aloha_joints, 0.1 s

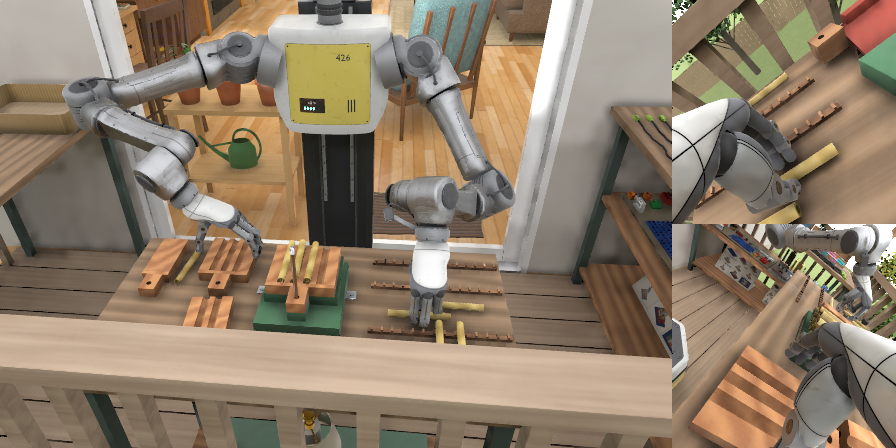R joints 53 71 -58 123 102 -52 -35, 522 -194 869, 0 4 -100, 2 100 4, 104, tips 8 -16 130, 25 118 132, 6 118 132, -11 119 128. L joints 33 32 -27 109 25 -91 40, 669 228 840, -5 0 -100, -100 2 5, 20, tips 16 -33 134, 25 -69 136, 7 -68 135, -11 -43 72. Torso joints 670. Base. Camera 1417 153 1574, -81 -9 -57, -9 100 -3
[0.574, 0.560, -0.469, 1.895, 0.435, -1.590, 0.704, 0.19, 0.016, -0.033, 0.134, 0.025, -0.069, 0.136, 0.007, -0.068, 0.135, -0.011, -0.043, 0.072, 0.929, 1.234, -1.016, 2.140, 1.780, -0.916, -0.606, 1.00, 0.008, -0.016, 0.130, 0.025, 0.118, 0.132, 0.006, 0.118, 0.132, -0.011, 0.119, 0.128, 0.670, 0.000, 0.000, 0.000]

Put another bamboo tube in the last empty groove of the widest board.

[0.567, 0.560, -0.472, 1.892, 0.429, -1.580, 0.703, 0.12, 0.016, -0.036, 0.135, 0.025, -0.063, 0.136, 0.007, -0.064, 0.136, -0.011, -0.043, 0.072, 0.929, 1.234, -1.016, 2.140, 1.780, -0.916, -0.606, 1.00, 0.008, -0.016, 0.130, 0.025, 0.118, 0.131, 0.006, 0.119, 0.132, -0.012, 0.119, 0.128, 0.670, 0.000, 0.000, 0.000]
